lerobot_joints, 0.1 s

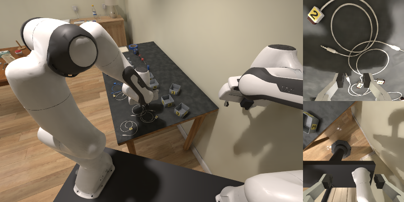R joints 18 -37 -5 155 -4 62 16, 394 -284 259, 0 0 -100, 0 -100 0, 80. L joints 3 8 16 149 -5 24 53, 474 212 50, 0 0 -100, -50 87 0, 36. Camera -87 19 714, 66 16 -73, 24 -97 0
{"right_j1.pos": 18.5, "right_j2.pos": -36.8, "right_j3.pos": -5.3, "right_j4.pos": 154.9, "right_j5.pos": -3.6, "right_j6.pos": 61.7, "right_j7.pos": 15.9, "right_grip.pos": 100, "left_j1.pos": 3.1, "left_j2.pos": 7.7, "left_j3.pos": 15.7, "left_j4.pos": 148.9, "left_j5.pos": -4.9, "left_j6.pos": 23.9, "left_j7.pos": 53.1, "left_grip.pos": 45}

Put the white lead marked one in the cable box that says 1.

{"right_j1.pos": 18.5, "right_j2.pos": -36.8, "right_j3.pos": -5.3, "right_j4.pos": 155.0, "right_j5.pos": -3.6, "right_j6.pos": 61.7, "right_j7.pos": 15.9, "right_grip.pos": 100, "left_j1.pos": 4.2, "left_j2.pos": 12.2, "left_j3.pos": 14.1, "left_j4.pos": 148.5, "left_j5.pos": -8.5, "left_j6.pos": 19.8, "left_j7.pos": 55.7, "left_grip.pos": 45}
